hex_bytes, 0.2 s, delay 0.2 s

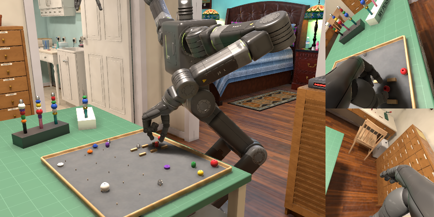R -379 -57 1678, 0 100 0, -97 0 -26, 96, tips 15 -12 123, 21 106 124, 4 106 125, -13 107 122, -28 104 102. L -24 383 974, 0 100 0, 91 0 -42, 9, tips 15 -30 124, 16 -65 124, 7 -44 73, -10 -40 65, -21 -39 58. Base. Camera 423, 0 28 96, 100 1 0

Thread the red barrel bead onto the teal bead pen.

8008008008008008000008008008008008008008008008008008008008008008007FF8017F2800800800E668008008008008008007FA7FF81080180180F7FE800810800800800
